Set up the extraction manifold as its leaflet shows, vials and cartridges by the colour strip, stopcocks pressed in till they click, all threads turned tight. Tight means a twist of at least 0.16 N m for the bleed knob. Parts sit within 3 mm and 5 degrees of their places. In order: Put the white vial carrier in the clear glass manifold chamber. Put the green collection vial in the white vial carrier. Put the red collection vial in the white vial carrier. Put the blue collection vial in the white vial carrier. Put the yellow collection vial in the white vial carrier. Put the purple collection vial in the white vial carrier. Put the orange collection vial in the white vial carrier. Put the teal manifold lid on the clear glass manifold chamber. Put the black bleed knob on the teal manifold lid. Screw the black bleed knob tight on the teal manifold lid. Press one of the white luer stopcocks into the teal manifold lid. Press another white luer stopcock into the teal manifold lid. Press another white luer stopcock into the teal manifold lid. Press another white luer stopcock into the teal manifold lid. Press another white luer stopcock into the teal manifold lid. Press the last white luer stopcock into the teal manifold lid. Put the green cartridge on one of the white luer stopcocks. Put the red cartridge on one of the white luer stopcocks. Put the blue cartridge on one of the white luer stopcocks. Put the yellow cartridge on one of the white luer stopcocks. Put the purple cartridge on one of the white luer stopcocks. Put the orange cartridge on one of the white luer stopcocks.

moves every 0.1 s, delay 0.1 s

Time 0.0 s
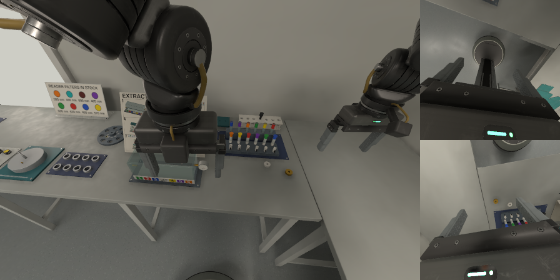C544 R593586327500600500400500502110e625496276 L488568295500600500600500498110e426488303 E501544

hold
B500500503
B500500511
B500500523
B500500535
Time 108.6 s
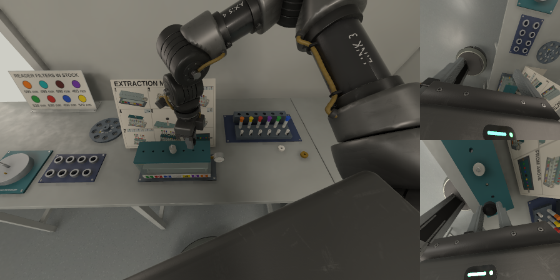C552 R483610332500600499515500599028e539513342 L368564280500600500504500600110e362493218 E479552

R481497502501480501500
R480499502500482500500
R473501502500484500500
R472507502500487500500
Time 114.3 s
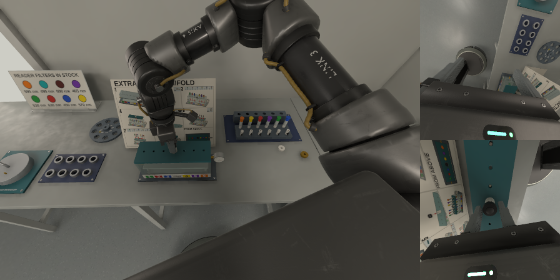C552 R467617333500600500536500407036e522520340 L368564280500600500504500600110e362493218 E479552

R500500500500439500500
R500500499500439500500e496487492
R500500500500439500500
R500499500500438500500
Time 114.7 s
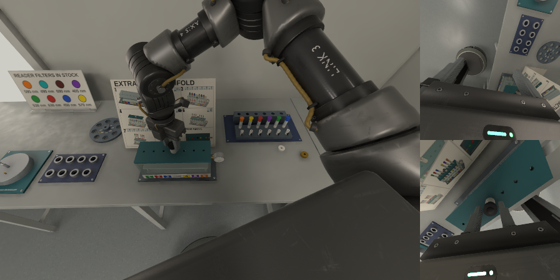C552 R467617333500600500593500463036e520515337 L368564280500600500504500600110e362493218 E479552

R500499500500438500500
R500500500500439500500e494487490
R501500500500439500500
R501500500500439500500e499495497
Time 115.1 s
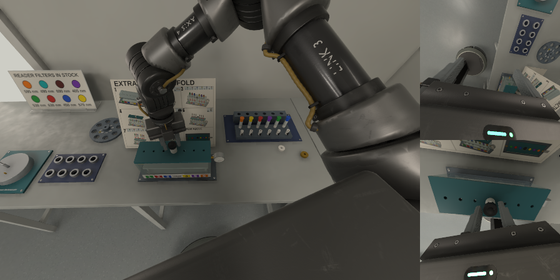C552 R466617333500600500590500544036e518510334 L368564280500600500504500600110e362493218 E479552

R500500500500439500500
R500500500500439501500e502502502
R500500500500439500500
R500500500500439500500e502502502
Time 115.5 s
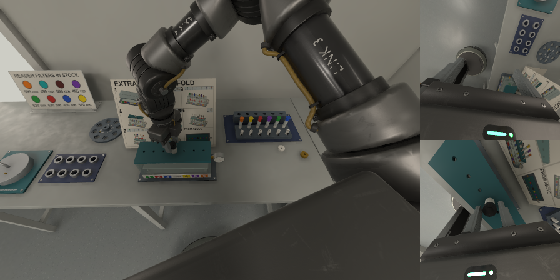C552 R467617333500600500529500596036e517509332 L368564280500600500504500600110e362493218 E479552

R500499500500439500500
R500499500500439500500e503502503
R501500500500439500500
R500500500500438500500e501502502
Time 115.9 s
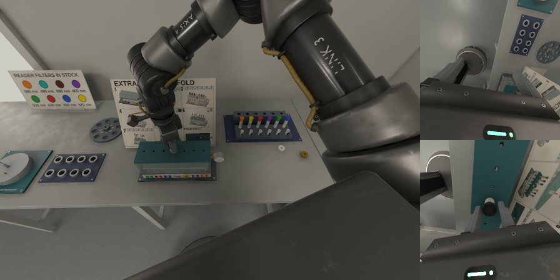C552 R467617333500600500449500586036e517509332 L368564280500600500504500600110e362493218 E479552

R501500500500439500500
R500500500500439500500
R500500500500442500500
R500500499500452500500
